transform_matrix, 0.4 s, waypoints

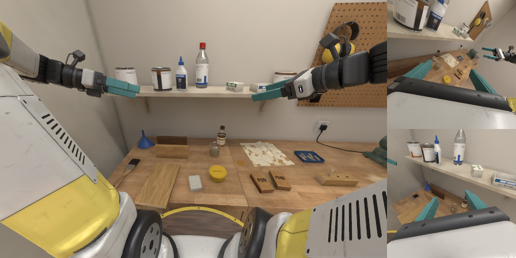R 432 -218 469, 76 52 -38, 63 -74 25, 79. L 442 256 464, 45 -83 -34, -77 -55 33, 110. Camera -47 5 562, 89 5 -45, 5 -100 0
right matrix: 0.152 0.628 0.763 0.432 0.429 -0.738 0.521 -0.218 0.891 0.248 -0.381 0.469; gripper: 0.079
left matrix: 0.458 -0.766 0.451 0.442 -0.110 -0.552 -0.826 0.256 0.882 0.329 -0.337 0.464; gripper: 0.110

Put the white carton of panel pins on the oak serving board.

right matrix: 0.517 0.549 0.657 0.581 0.389 -0.834 0.391 -0.209 0.763 0.053 -0.645 0.492
left matrix: 0.457 -0.767 0.451 0.441 -0.111 -0.552 -0.827 0.256 0.883 0.328 -0.337 0.463
